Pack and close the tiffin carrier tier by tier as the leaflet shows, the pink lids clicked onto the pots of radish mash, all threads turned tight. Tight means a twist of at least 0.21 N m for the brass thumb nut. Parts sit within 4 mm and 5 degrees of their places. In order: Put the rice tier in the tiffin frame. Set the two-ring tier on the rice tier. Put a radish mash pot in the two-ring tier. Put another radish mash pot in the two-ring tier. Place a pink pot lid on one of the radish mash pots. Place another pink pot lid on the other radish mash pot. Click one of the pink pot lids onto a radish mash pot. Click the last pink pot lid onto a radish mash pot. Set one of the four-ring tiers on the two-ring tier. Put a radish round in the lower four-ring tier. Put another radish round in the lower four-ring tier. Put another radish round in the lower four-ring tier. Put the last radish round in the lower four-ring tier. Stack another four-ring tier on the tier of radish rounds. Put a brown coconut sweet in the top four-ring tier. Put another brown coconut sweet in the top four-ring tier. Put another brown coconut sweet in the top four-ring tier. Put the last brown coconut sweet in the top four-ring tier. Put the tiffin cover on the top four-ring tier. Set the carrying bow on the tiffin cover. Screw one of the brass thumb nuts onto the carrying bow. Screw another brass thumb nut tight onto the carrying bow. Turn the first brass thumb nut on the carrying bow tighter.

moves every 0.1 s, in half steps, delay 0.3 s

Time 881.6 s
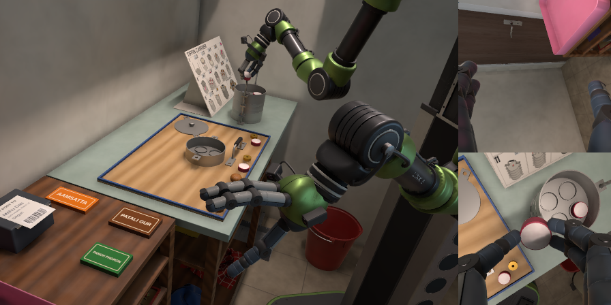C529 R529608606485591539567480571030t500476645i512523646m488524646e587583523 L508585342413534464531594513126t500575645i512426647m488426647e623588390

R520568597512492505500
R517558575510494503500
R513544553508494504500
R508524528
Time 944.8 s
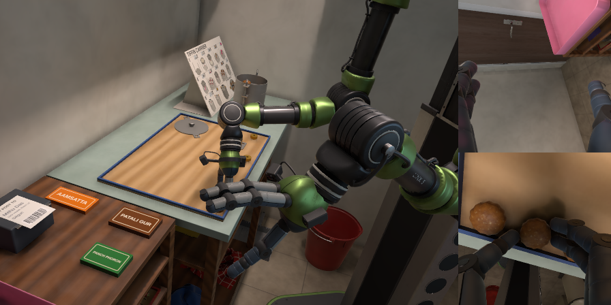C529 R514660469500600500487500599033t500475645i512525646m488525646e596588497 L508586342413534464531594513126t500575645i512426647m488426647e623588390

Rt500508498i500496499m500495499
Rt500505499i500497499m500497499
Rt500506499i500496499m500495499
hold
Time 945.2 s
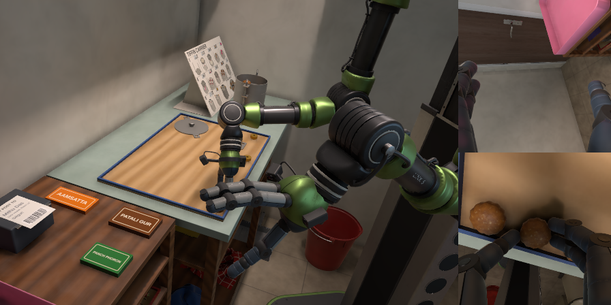C529 R514660469500600500487500599032t500475645i512524647m488525646e596588497 L508585342413534464531594513126t500575645i512426647m488426647e623588390

Ri500495499
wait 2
R502482502t500507498
R502464508500502500500
R506448528502510502500m500494499
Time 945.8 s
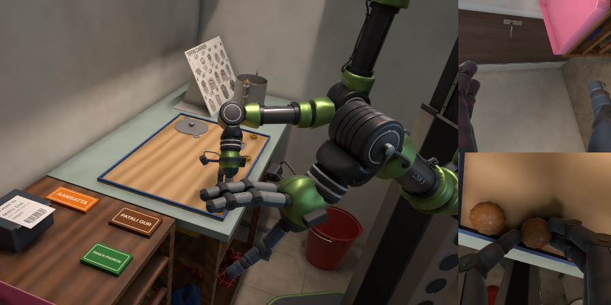C529 R514660469500600500487500599031t500476645i512524646m488524646e596588497 L508585342413534464531594513126t500575645i512426647m488426647e623588390

R513442553504516502500i500494498
R517446585508526504500
R521450609510534503500t500507498
R523454623512540503500i500494498
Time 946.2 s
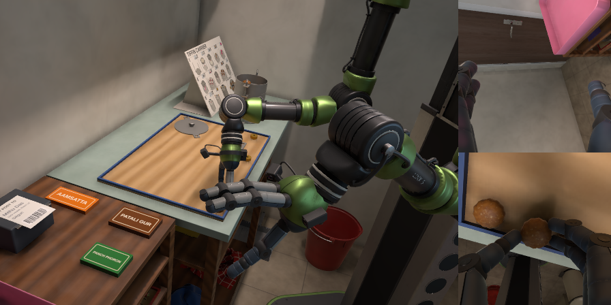C529 R514655472500600501490499599030t500476645i512524647m488524647e598588497 L508586342413534464531594513126t500575645i512426647m488426647e623588390

R526454629514544501500
R524454629514546501500
R524456629514546499500
R524456627514546499500
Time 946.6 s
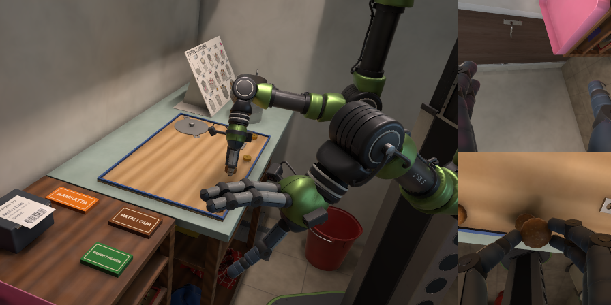C529 R518646489498600506510494599030t500476645i512523646m488524647e606588497 L508585342413534464531594513126t500575645i512426647m488426647e623588390

R524458627514546499500
R524456627516546497500
R524456629516546497500
R522454629516546495500
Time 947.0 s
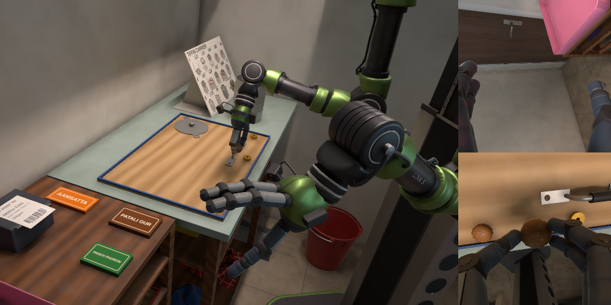C529 R522639511501599513536487593030t500476645i512523646m488524647e610588495 L508586342413534464531594513126t500575645i512426647m488426647e623588390

R524456631514546495500
R522454631514544495500
R522454633514542493500
R522454633514540493500
